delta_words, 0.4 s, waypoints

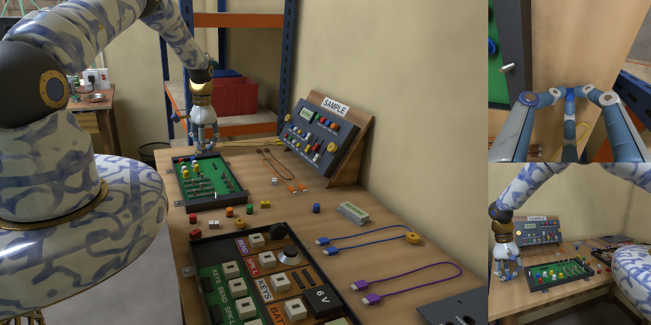R -127 410 964, 0 100 0, 2 0 100, 14, tips 0 -14 147, 13 8 147, -13 8 147. Base. Camera 426, 1 43 90, 100 -1 0

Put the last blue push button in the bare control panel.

R up 1 close 14t500510495i487492492m514492492 B500500500
